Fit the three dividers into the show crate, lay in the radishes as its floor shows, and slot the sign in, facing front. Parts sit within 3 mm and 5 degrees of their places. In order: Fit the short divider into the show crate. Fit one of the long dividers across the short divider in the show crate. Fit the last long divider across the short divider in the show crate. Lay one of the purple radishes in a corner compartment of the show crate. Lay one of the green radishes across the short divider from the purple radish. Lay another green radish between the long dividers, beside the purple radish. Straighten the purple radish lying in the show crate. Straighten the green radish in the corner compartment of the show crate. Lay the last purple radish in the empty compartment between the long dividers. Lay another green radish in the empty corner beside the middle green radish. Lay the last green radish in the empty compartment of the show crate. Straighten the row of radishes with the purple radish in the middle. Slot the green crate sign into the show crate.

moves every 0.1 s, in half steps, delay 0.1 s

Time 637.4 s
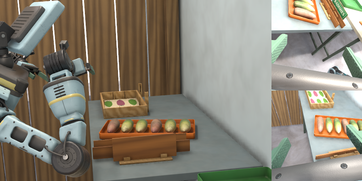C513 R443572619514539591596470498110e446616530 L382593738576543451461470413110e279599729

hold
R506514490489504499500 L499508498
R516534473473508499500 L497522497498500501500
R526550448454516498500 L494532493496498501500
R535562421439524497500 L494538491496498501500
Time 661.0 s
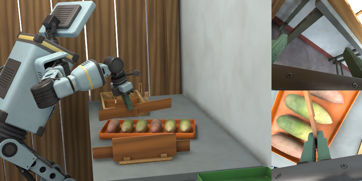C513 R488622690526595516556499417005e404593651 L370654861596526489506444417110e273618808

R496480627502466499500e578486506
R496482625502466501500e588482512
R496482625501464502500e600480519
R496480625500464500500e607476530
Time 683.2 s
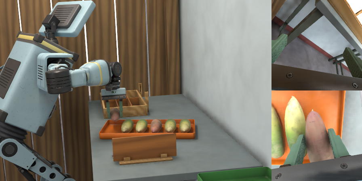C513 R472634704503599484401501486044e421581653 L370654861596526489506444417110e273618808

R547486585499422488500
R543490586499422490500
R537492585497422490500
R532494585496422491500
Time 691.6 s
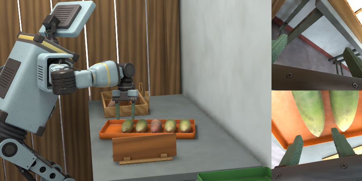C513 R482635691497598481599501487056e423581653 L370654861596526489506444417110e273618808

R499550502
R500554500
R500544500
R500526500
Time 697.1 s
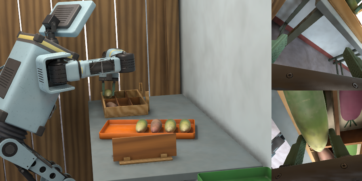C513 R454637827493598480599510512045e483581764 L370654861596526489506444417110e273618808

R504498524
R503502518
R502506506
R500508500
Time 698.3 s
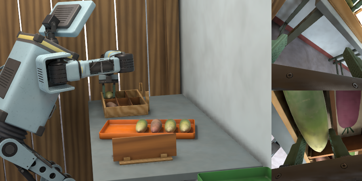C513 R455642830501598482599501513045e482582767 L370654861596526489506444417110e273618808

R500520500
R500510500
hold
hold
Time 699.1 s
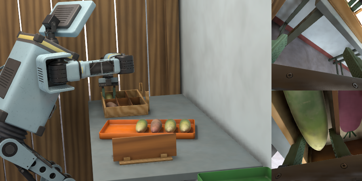C513 R455646830502598482599500513047e482584768 L370654861596526489506444417110e273618808

hold
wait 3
R501500489
R500498477
R500488477
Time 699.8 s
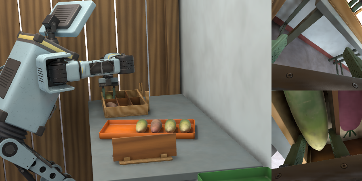C513 R455646829502598482599500513045e482584767 L370654861596526489506444417110e273618808

R500474485500500500497
R500458494
R501446496500500500497
R507444478
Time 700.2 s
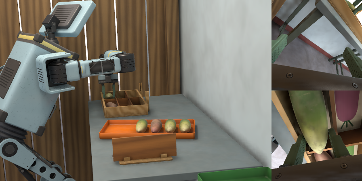C513 R456639826502598482599500513045e483581764 L370654861596526489506444417110e273618808

R517448454500502500500
R528462425503506497500
R538476401507506496511
R543486387509506496500e516492365
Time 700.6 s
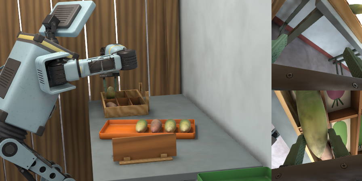C513 R460629813503599484599499510045e486576753 L370654861596526489506444417110e273618808

R542494386511506493500e504496358
R541498388512506491500e491502354
R543500387513506488500
R542502386511506487500
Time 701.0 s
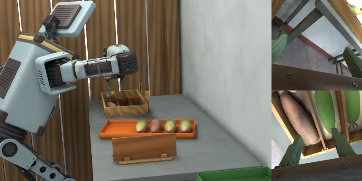C513 R470627788508599493600492505056e487575721 L370654861596526489506444417110e273618808

R542502386507506488500
R542502384502506491500
R539502382497506495500
R539502380493506498500
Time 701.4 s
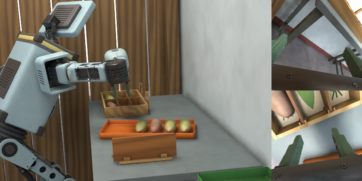C513 R479628762516599497599484500056e475579690 L370654861596526489506444417110e273618808

R539502380490508501500
R535502381487508505500
R533502380484508510500
R533502380485508512500
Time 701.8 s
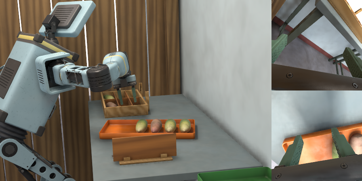C513 R487628735513598488599486496056e458583670 L370654861596526489506444417110e273618808

R533502380487508514500
R533504380487508514500e451512471 Le500500500
R531508380489508513500e459514478
R529514391492508510500e464510481
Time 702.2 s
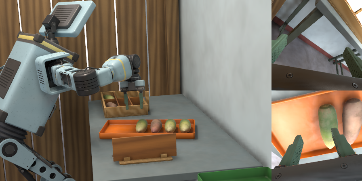C513 R494629708501598479600497491056e445585661 L370654861596526489506444417110e273618808

R525520407495506505500e469504485
R518524435497504503500e479502489
R513526462e488500495
R506516484e495502497
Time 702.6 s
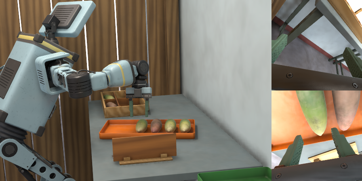C513 R498634690495597476599501487056e438586658 L370654861596526489506444417110e273618808

hold
R501500502
hold
R500504500
R500526500
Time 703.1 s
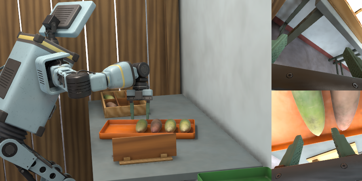C513 R499635689496597476599501487056e437586658 L370654861596526489506444417110e273618808

R499546498500498500500
R499550498
R500544500
R501526502
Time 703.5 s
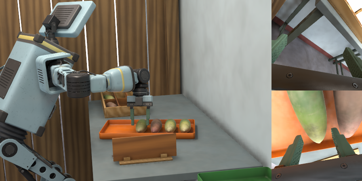C513 R498643689496597475599501488056e437586657 L370654861596526489506444417110e273618808

R500510500
hold
hold
R500500500500500500460
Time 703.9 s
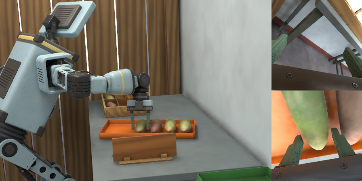C513 R498647689496597475599501488056e437586657 L370654861596526489506444417110e273618808

R500500500500500500460
R500500500500500500460
R500500500500500500490
R500500500500500500490
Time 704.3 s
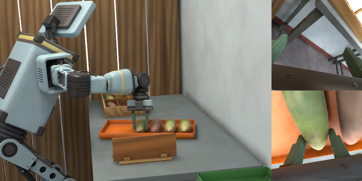C513 R498647689496597475599501488045e437586657 L370654861596526489506444417110e273618808

R500500500500500500490
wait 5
R501476502
R500452506
R493442535501498498500
R487446570502494493500
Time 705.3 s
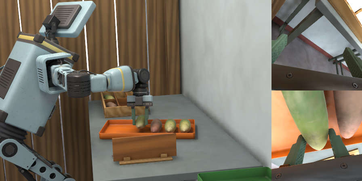C513 R498640690496597475599501488045e437586657 L370654861596526489506444417110e273618808

R484456597507492486500
R481468617511490480500
R479478625515488479500
R480486629515488479500
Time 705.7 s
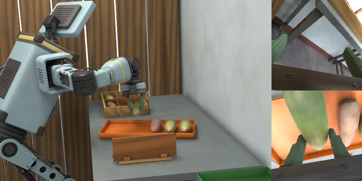C513 R495632713510598481599489495045e443585660 L370654861596526489506444417110e273618808

R478490630515490486500
R476490628513490493500
R473490625505490503500e593478579 Le501500502
R472490623496492509500
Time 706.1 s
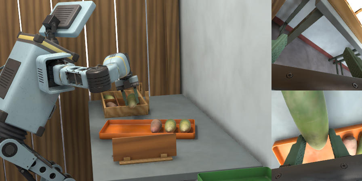C513 R490630741520598491598480501045e457584669 L370654861596526489506444417110e273618808

R474490621487494514500
R469498620483492515500
R471500617482492511500e573480646
R475504608486494508500e550484636
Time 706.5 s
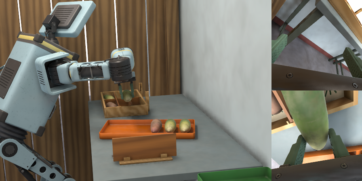C513 R484628768511598482599490508045e479578697 L370654861596526489506444417110e273618808

R481516586493494504500e529496602
R488528557498496501500
R495536528
R498538509
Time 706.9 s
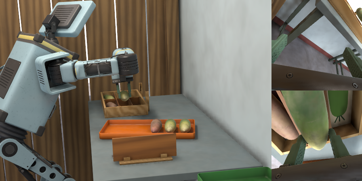C513 R480633785509597476599493512045e487577720 L370654861596526489506444417110e273618808

R500524500
hold
hold
R499502498500498500500
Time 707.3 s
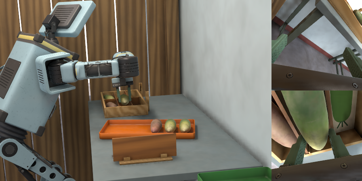C513 R480637785509597476599493512045e487580721 L370654861596526489506444417110e273618808

R501506496
R501508496
R499506498
R494504500
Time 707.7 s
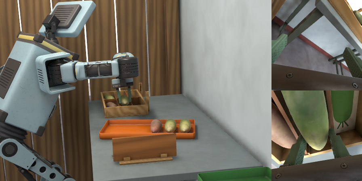C513 R480639784510597476599493513045e487580721 L370654861596526489506444417110e273618808

R492502500
R494502502502500506500
R498506501501500510500
R498516501501500510500
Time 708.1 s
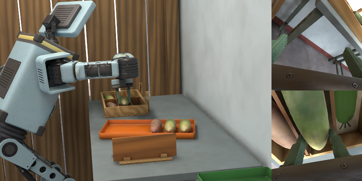C513 R479640784507597476599496513045e487581721 L370654861596526489506444417110e273618808

R498526501500500506500
R498528501499500504500
R500524500
hold
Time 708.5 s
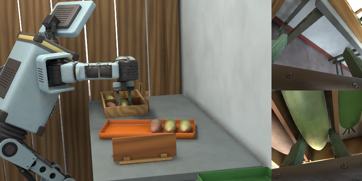C513 R479645785503597475599500513045e487584721 L370654861596526489506444417110e273618808

hold
R500498500
hold
R500500500500500500510
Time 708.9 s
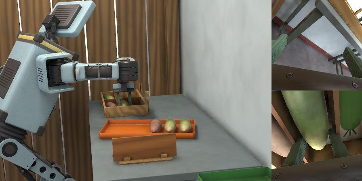C513 R479646784503597475599500513045e487585721 L370654861596526489506444417110e273618808

hold
hold
hold
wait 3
R498500501500500500497
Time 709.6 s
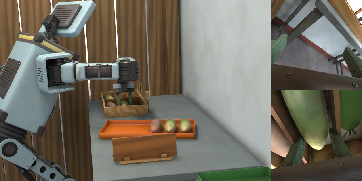C513 R479646784503597475599500513048e487585721 L370654861596526489506444417110e273618808

hold
hold
R500500500
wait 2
R501500489
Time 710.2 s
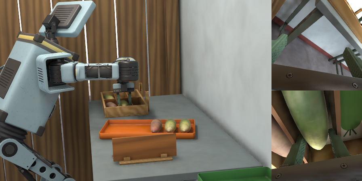C513 R479646784503597475599500513045e487585721 L370654861596526489506444417110e273618808

R503496479
R505486478
R502474485500500500497
R500456494e497472490
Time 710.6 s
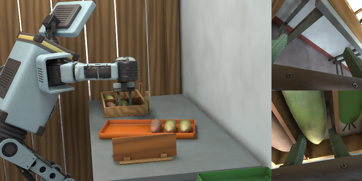C513 R480644781503597475599500513045e487584717 L370654861596526489506444417110e273618808

R499442502502500499500
R484438525510500499500
R466446550518500499500
R445466581526498497500
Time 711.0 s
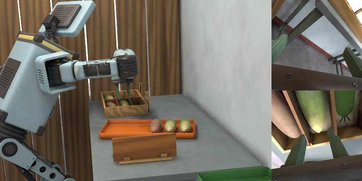C513 R477631784503598481599499513042e486578717 L370654861596526489506444417110e273618808

R429488601532498498500e508496562
R425510600526500504500e507504575
R434524586515500511500e505516575
R457536557506500509500e503524553
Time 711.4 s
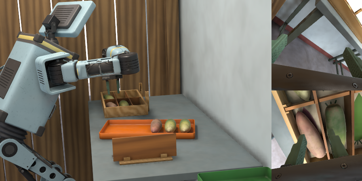C513 R462630805503600500599497513042e488577729 L370654861596526489506444417110e273618808

R480540526503500505500e502524522
R492524508
R499508502502500499500
hold
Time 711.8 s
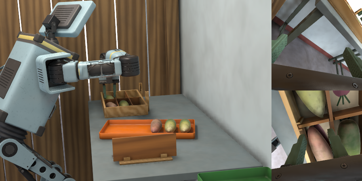C513 R458636810499600503599500513042e488581737 L370654861596526489506444417110e273618808

hold
R499514498
R498528501
R498532501
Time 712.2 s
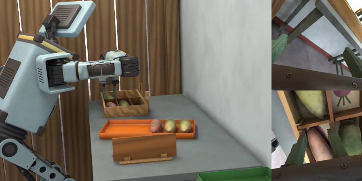C513 R458638810500600503599500513042e488582737 L370654861596526489506444417110e273618808

R500526500
R500518500
R500510500
hold
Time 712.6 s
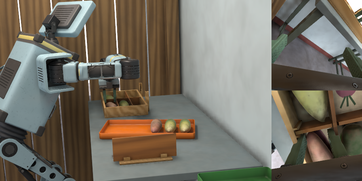C513 R458643810500600503599500513042e488585737 L370654861596526489506444417110e273618808

hold
R500500500500500500493
hold
R500502500
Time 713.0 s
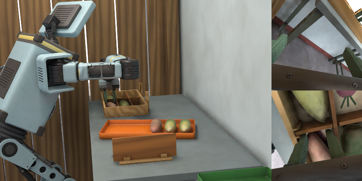C513 R458644810500600503599500513035e488585737 L370654861596526489506444417110e273618808

hold
hold
R500500500500500500491
hold
hold
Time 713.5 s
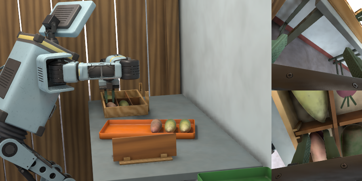C513 R458644810500600503599500513026e488585737 L370654861596526489506444417110e273618808

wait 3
R500502500500500500508
R500504500500500500516
R499506498
R499506498
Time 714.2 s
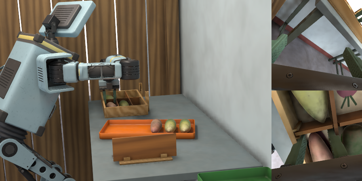C513 R458644810500600503599500513042e488586737 L370654861596526489506444417110e273618808

R500506500500498500500
R499506498500496500500
R502506491500494500500
R502504483
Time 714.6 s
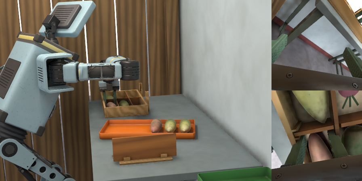C513 R458646810500600503599500515042e488586737 L370654861596526489506444417110e273618808

R503500479500498500500
R503500479
R503500487
hold
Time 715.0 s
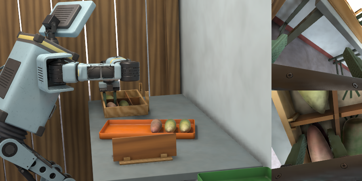C513 R458646805500600503599500517042e488587733 L370654861596526489506444417110e273618808

hold
R501500502500500500460
R500500500500500500460
R500500500500500500460
R500500500500500500490
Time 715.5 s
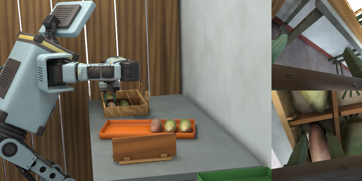C513 R458646805500600503599500517035e488587732 L370654861596526489506444417110e273618808

R500500500500500500490
R500500500500500500490
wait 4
R500500500500504500500
R500500500500508500500
R500500500500508500500
R500500500500508500500
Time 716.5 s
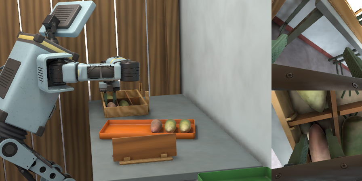C513 R458646805500600503599500514034e488587732 L370654861596526489506444417110e273618808

R500500500500506500500
hold
hold
R498500501500500500510
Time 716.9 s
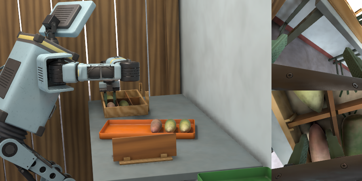C513 R458646805500600503599499510034e488587732 L370654861596526489506444417110e273618808

R498500501500500500506
R500500500
hold
R502484499
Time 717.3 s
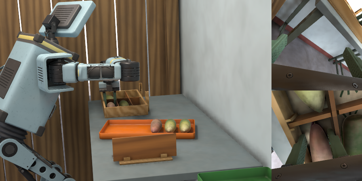C513 R458646805500600503599499510040e488587732 L370654861596526489506444417110e273618808

R500458500
R500448506e500464506
R499454521498500501500
R501470545494498502500
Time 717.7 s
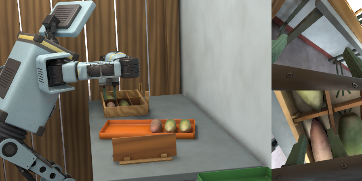C513 R458638807500600503599499510040e488583733 L370654861596526489506444417110e273618808

R501490574492496500500
R503500582491496498526
R501504566
R500502539498498499500
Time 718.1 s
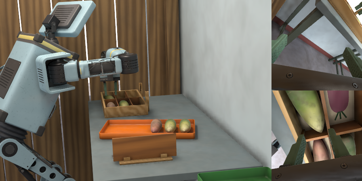C513 R459635822500600497599500512052e487580749 L370654861596526489506444417110e273618808

R502502514
R501500504500500500500
R500500500
hold
hold
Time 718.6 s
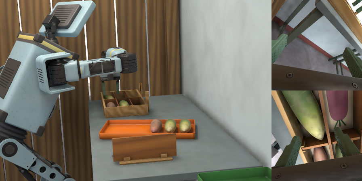C513 R459636825501600496599500513066e486580754 L370654861596526489506444417110e273618808

hold
R500516500
R498534501
R498540501
R499536504
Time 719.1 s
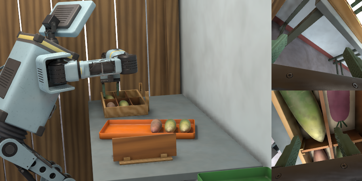C513 R459639825501600496599500513066e486582754 L370654861596526489506444417110e273618808

R499530513
R497522519
R496510526
R496502526
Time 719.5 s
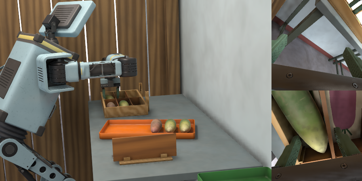C513 R458646827501600496599500513066e485586757 L370654861596526489506444417110e273618808

R497498521
R498500515
R500500515
R500500515
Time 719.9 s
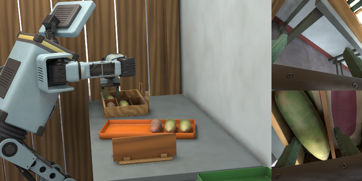C513 R457646832501600496599500513066e484586761 L370654861596526489506444417110e273618808

R500500515
R497500513
hold
hold
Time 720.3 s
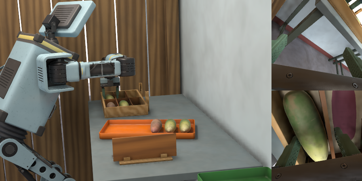C513 R457646835501600496599500513066e483586764 L370654861596526489506444417110e273618808

hold
R500474500
R501450502e500466500
R497448513
